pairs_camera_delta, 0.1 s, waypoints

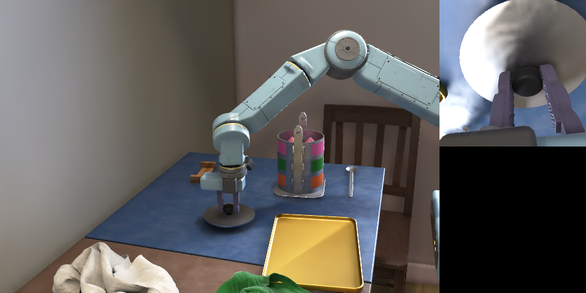R 35 153 1203, 5 95 32, -97 -4 25, 26. Camera 566, -4 -95 -32

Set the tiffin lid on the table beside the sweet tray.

position x=-1 y=+11 z=+4 rotation rx=-0.4 ry=+0.0 rz=+0.4 grip=-26
